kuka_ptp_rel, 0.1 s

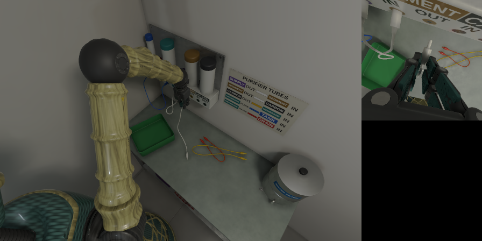R joints 145 3 -22 105 14 -37 14, 716 -454 338, 7 -6 -100, -70 -71 -1, 13. Torso joints 790. Base. Camera 18 -454 1174, 57 3 -82, -5 -100 -7

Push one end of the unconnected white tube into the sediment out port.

PTP_REL {A1 -0.60, A2 -0.16, A3 -0.06, A4 -0.82, A5 -0.31, A6 -0.32, A7 -0.09}
GRIP(0.2)
